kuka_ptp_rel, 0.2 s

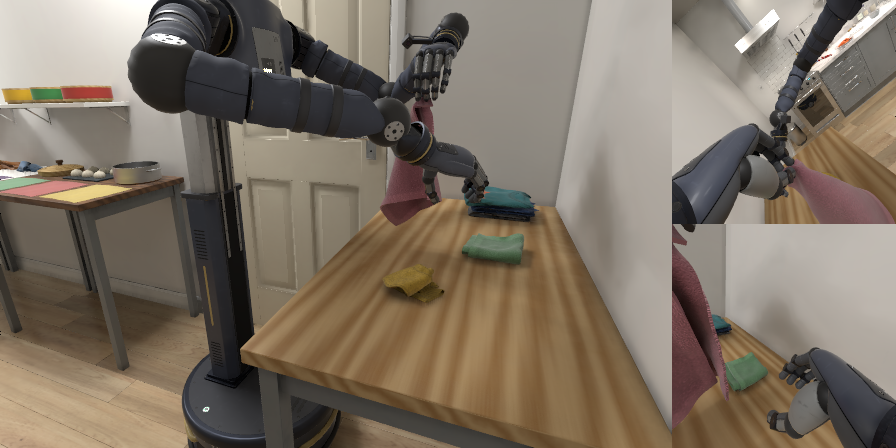R joints 57 53 -76 92 88 -24 8, 590 -155 993, 3 48 -88, 89 39 24, 46, tips 15 17 124, 21 77 125, 4 78 125, -13 78 121, -28 80 109. L joints 58 20 -42 91 96 -79 -41, 505 -24 1169, -4 -34 -94, 11 93 -34, 0, tips 18 -41 123, 21 -58 125, 4 -54 124, -12 -52 121, -27 -54 109. Torso joints 817. Base. Camera 650 -878 1172, -36 87 -32, 93 38 -2

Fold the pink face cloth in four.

R: PTP_REL {A1 -2.12, A2 1.57, A3 -0.61, A4 1.99, A5 1.03, A6 5.60, A7 4.96}
R: GRIP(43.9)
R: SET_thumb({thumb_x 0.5, thumb_y 3.2, thumb_z 0.0})
R: SET_index({index_x -0.4, index_y -1.9, index_z 0.0})
R: SET_middle({middle_x 0.0, middle_y -1.0, middle_z 0.0})
L: PTP_REL {A1 -0.05, A2 0.02, A3 -0.01, A4 -0.01, A5 0.00, A6 0.02, A7 -0.06}
L: GRIP(0.0)
